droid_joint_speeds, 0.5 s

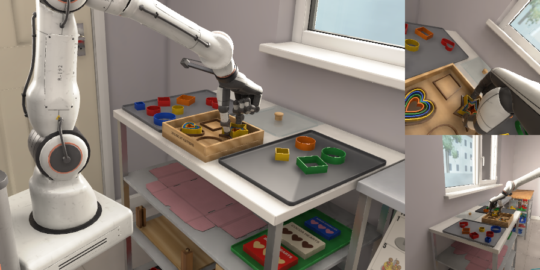R joints 21 0 119 21 33 -55, 588 -122 907, 2 -2 -100, 100 6 2, 25, tips 21 34 176, 21 97 178, 9 63 95, -14 59 85, -31 57 77. Torso joints 384. Base. Camera -435 -804 1391, 72 57 -39, 63 -78 3

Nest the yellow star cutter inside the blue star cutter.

[0.00, 0.02, 0.02, 0.04, -0.03, -0.02, 0.93, 0.000, 0.000, 0.000, 0.000, 0.000, 0.000, 0.000, 0.000, 0.000, 0.000, 0.000, 0.000, 0.000, 0.000, 0.000, 0.000, 0.000, 0.000, 0.000]
